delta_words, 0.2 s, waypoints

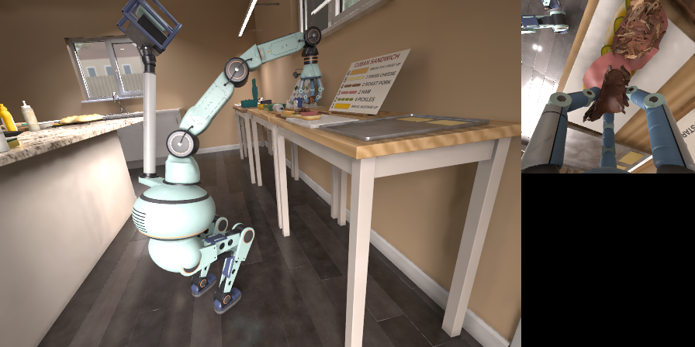R 230 46 1126, 0 100 1, 98 0 19, 27, tips 0 -20 146, 16 11 145, -22 13 145. Base. Camera 1028, -3 32 95, 100 9 0

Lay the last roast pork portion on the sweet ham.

R left 2 down 21 near 2 tipaway 0 close 15t500506497i496495498m505496498 B500500500
